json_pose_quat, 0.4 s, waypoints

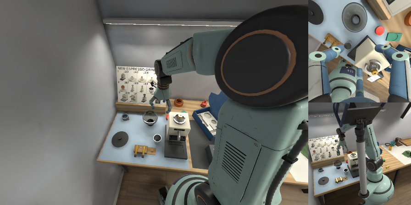R 431 22 1091, 0 0 -100, -14 -99 0, 84, tips 0 -50 147, 43 25 146, -44 25 147. Base. Camera 47 187 1557, 66 -20 -72, -29 -96 0
{"arm": {"position": [0.431, 0.022, 1.091], "rotation": [0.001, 0.997, -0.072, -0.001], "gripper": 0.084, "thumb": [0.000, -0.050, 0.147], "index": [0.043, 0.025, 0.146], "middle": [-0.044, 0.025, 0.147]}, "base": [0.000, 0.000, 0.000]}

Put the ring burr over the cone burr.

{"arm": {"position": [0.507, 0.120, 1.024], "rotation": [-0.001, 0.990, 0.141, 0.002], "middle": [-0.043, 0.025, 0.146]}}
